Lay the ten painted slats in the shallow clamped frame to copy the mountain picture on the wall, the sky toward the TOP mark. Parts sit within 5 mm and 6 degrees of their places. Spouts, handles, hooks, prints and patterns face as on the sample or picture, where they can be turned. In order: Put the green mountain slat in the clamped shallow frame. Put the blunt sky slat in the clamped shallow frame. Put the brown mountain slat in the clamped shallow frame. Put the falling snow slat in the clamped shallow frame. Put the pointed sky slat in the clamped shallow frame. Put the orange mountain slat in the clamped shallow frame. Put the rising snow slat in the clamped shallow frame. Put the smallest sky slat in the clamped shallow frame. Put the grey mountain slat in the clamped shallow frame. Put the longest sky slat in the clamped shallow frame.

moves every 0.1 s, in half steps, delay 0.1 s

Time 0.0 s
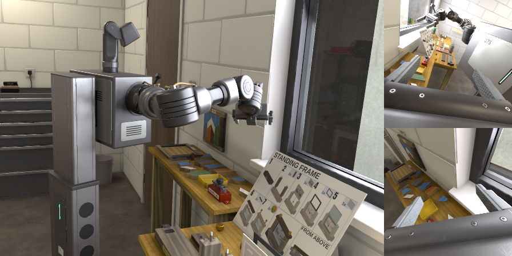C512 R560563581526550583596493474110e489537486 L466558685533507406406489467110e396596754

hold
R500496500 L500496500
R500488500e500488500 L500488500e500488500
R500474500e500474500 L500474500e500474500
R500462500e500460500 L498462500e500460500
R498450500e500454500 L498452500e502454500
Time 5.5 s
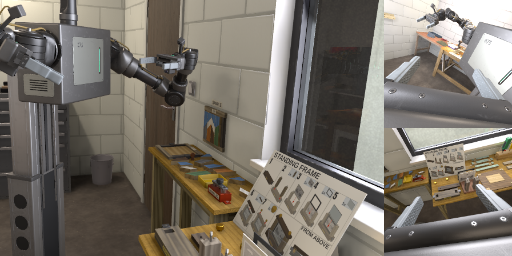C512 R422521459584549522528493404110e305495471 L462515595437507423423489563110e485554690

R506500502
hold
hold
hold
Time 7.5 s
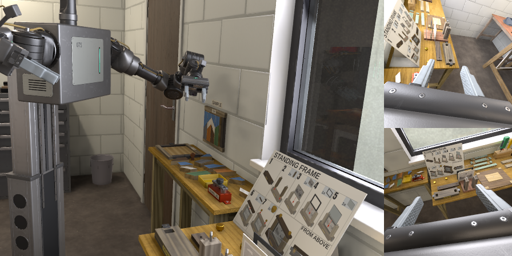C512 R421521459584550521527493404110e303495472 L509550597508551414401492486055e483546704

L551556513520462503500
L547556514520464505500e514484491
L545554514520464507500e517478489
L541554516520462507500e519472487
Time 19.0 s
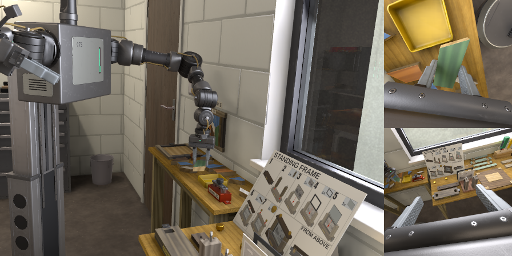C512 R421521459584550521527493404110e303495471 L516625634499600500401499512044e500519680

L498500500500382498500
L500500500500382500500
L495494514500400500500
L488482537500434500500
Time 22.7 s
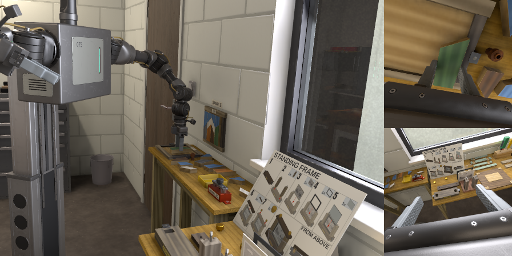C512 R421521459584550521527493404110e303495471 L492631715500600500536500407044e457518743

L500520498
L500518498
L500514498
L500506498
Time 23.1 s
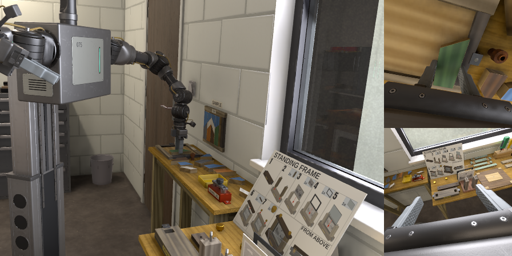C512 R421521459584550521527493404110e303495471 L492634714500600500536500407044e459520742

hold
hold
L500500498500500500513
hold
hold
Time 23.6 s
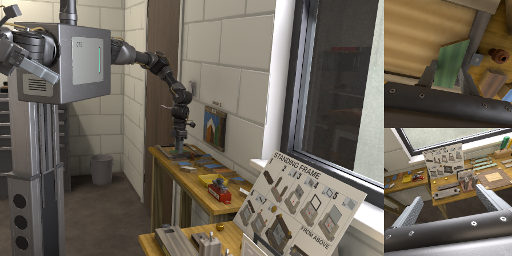C512 R421521459584550521527493404110e303495471 L491635714500600500536500407044e459520741

hold
L500496500
L500486500
L500474498
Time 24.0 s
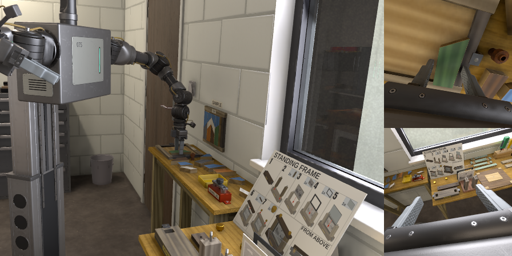C512 R421521459584550521527493404110e303495471 L492634714500600500536500407057e459520741

L503466478
L507468450e519490489
L514480415500502500500e544502470
L519492395e564510453
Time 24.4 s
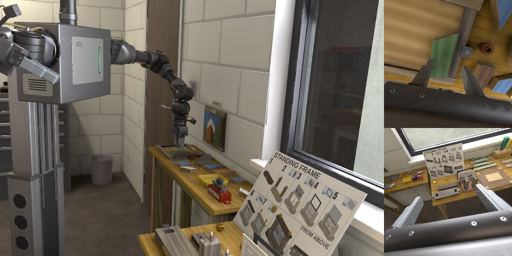C512 R421521459584550521527493404110e303495471 L492629708500600500536500407057e459518741

L520500381e571522440
L520500381
L518500381500502500500
L518500387
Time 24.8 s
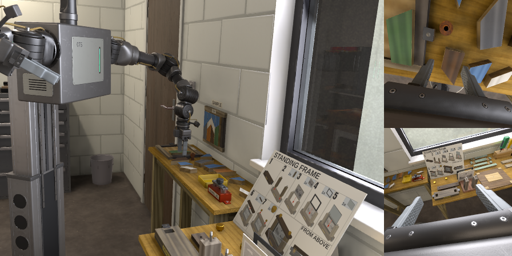C512 R421521459584550521527493404110e303495472 L496628685500600500535500406057e472522731

L515506405
L511510433
L504510466
hold
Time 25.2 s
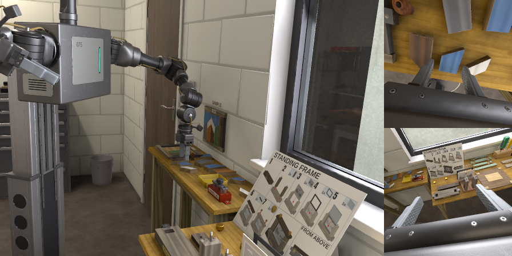C512 R421521459584550521527494404110e303495472 L499629668500600500534500406057e482526718

L500500500
hold
hold
L500516500
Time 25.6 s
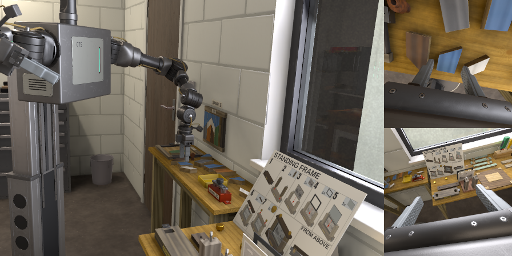C512 R421521459584550521527493404110e303495471 L499630668500600500534500406057e483527716

L502532500
L500538502
L500530502500502500500
hold
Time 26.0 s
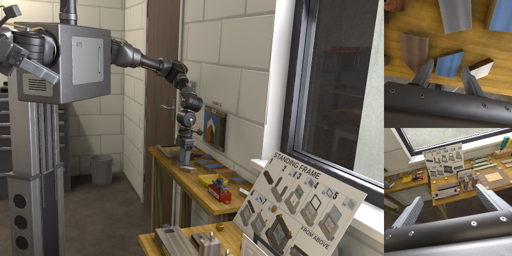C512 R421521459584550521527494404110e303495472 L499635668500600500534500406057e483529715

L500506500
hold
hold
L500500500500500500480
hold
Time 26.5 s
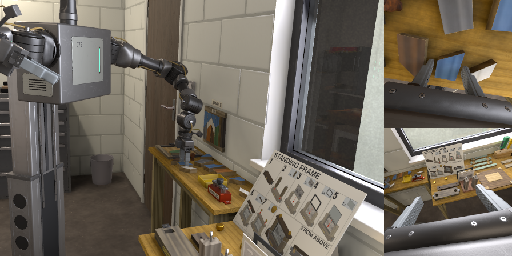C512 R421521459584550521527494404110e303495471 L499636668500600500534500406057e483531715

hold
hold
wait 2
L500496500
L500490500500500500490
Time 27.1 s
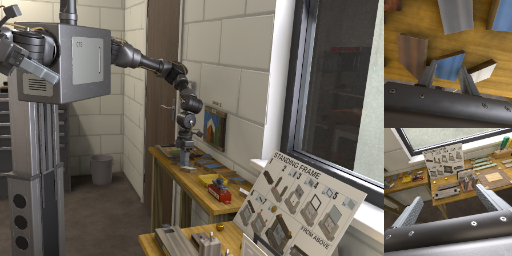C512 R421521459584550521527493404110e303495471 L499636668500600500534500406044e483531715

L500478500e504480504
L500464500
L500464500500476500500
L498478500500432502500
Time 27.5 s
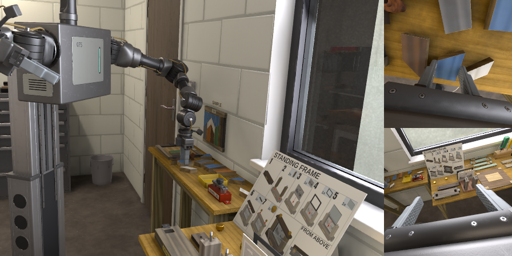C512 R421521459584550521527493404110e303495471 L499633668500600500534500406044e484528715

L498494500500396502500
L500500500500382500500
L502500500500380500500
L500500500500380500500e496508502
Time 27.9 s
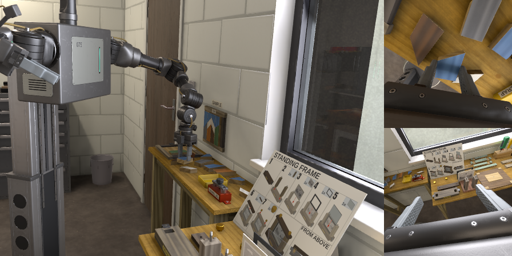C512 R421521459584550521527493404110e303495471 L499630668500600500580500439044e483528717

L500500500500378500500
L500500500500380500500
L500500500500378500500
L500500500500380500500e496508502
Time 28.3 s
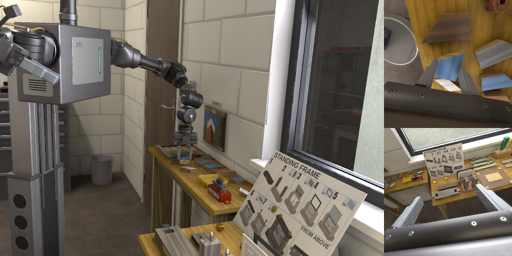C512 R421521459584550521527493404110e303495471 L499630668500600500599500516044e481530718

L500500500500380500500
L500500500500378500500
L501488512500398500500
L506468534500432500500
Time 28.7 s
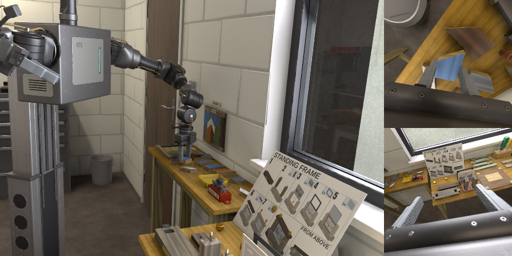C512 R421521459584550521527493404110e303495471 L499630668500600500557500582044e480532718

L511458563500458500500
L517466589500464500500
L520480607500460500500e455462558
L520492611500458500500
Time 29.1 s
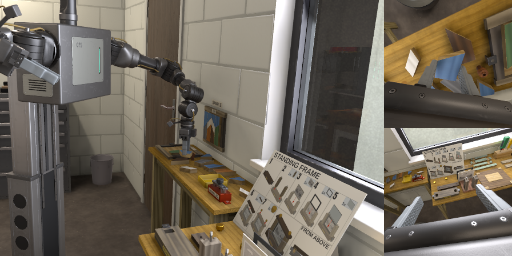C512 R421521459584550521527494404110e303495471 L501623681500600500519500598044e473526729

L520498611500456500500
L520500611500456500500
L522502609500456500500
L522506609500456498500
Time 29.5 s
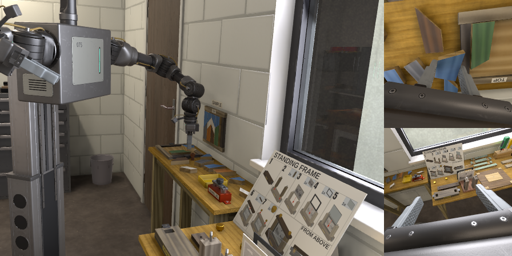C512 R421521459584550521527493404110e303495471 L505623702500600500489500599044e465522737

L517516599502462500500
L514528579502470500500
L510530548500482500500
L505518522
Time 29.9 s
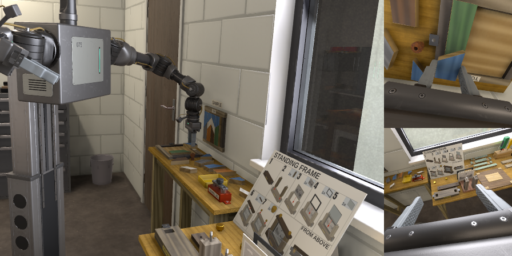C512 R421521459584550521527493404110e303495471 L508626719500600500468500595044e462522739

hold
hold
hold
L500506500
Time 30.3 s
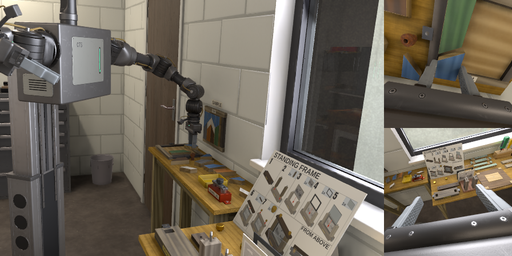C512 R421521459584550521527493404110e303495471 L509628721500600500464500593044e462523739

L500512500500498500500
L500514500
L498512498
L498510496
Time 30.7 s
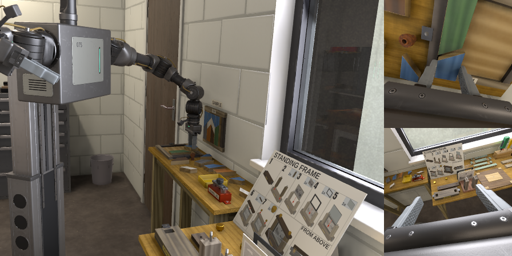C512 R421521459584550521527493404110e303495471 L509630721500600500464500593044e463524738

L496510496
L496514496
L498520498
L502520498
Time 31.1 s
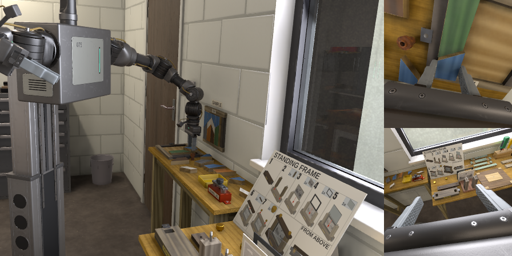C512 R421521459584550521527493404110e303495471 L508632721500600500464500593044e463526737

L502514498500500500500
L502506498
hold
hold
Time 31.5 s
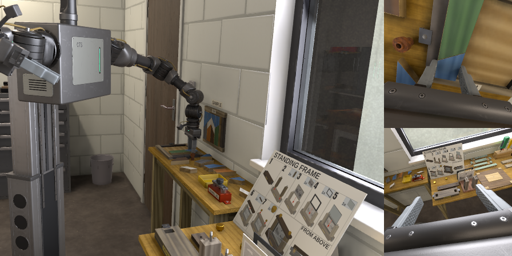C512 R421521459584550521527493404110e303495471 L509635721500600500464500593044e464527737

hold
L500500500500500500513
hold
hold
hold
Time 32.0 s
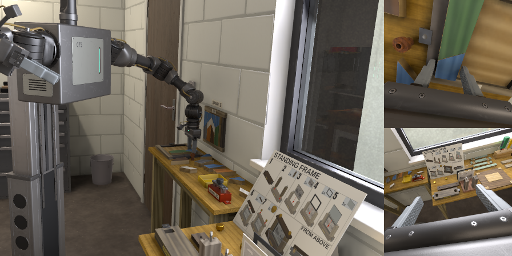C512 R421521459584550521527493404110e303495471 L509635720500600500464500593057e464527737

L500498500
L500486500
L498472498
L493464480
L484468461e498480506
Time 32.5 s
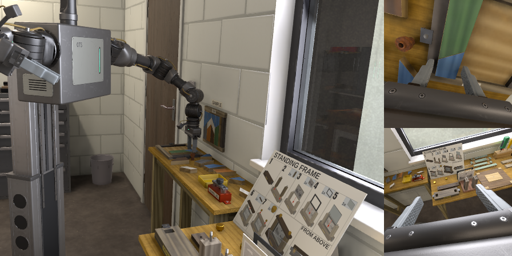C512 R421521459584550521527493404110e303495471 L509632720500600500464500593057e463526737

L474480433
L468492420
L463498408
L463500406
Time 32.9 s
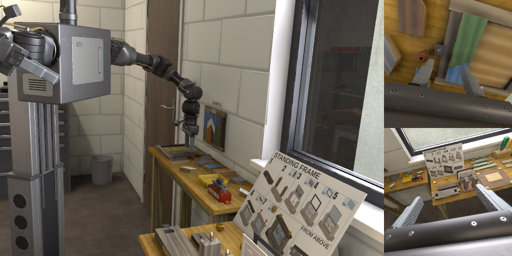C512 R421521459584550521527493404110e303495471 L504628710500600500464500593057e463524738

L461500406
L463502410
L470506425
L479512445
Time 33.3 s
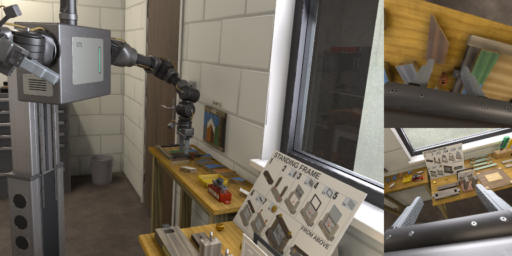C512 R421521459584550521527493404110e303495471 L497628692500600500464500593057e467527734

L491510472
hold
L498500500500502500500
L498500502
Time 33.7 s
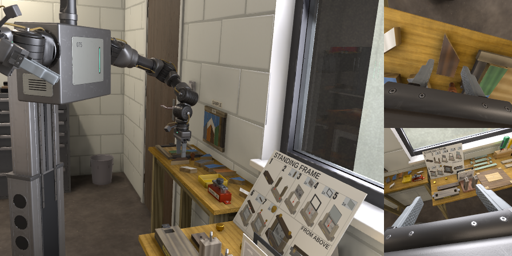C512 R421521459584550521527494404110e303495471 L494630684500600500464500593057e469530731

hold
L500508502e504498498
L500524500
L500532500
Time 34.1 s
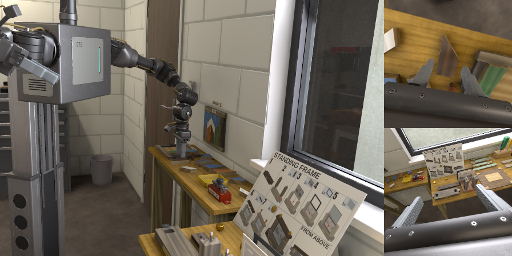C512 R421521459584550521527493404110e303495471 L494630685500600500465500594057e469530731

L502528500
L500516502
L500506500
hold
